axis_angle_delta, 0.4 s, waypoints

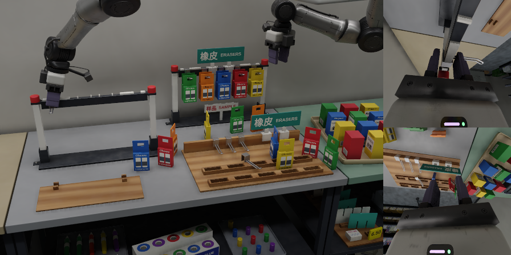R 322 -90 1157, 0 1 -100, 7 -100 -1, 36. L 494 679 1076, 6 25 -97, -97 24 0, 31. Base. Camera -835 868 1583, 80 -42 -43, -46 -89 0

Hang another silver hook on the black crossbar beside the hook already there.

right position: 0.0 0.0 0.0
left position: -0.3 -0.7 3.6; rotation: 0.75 0.66 0.07 0.1
base: 0.0 0.0 0.0
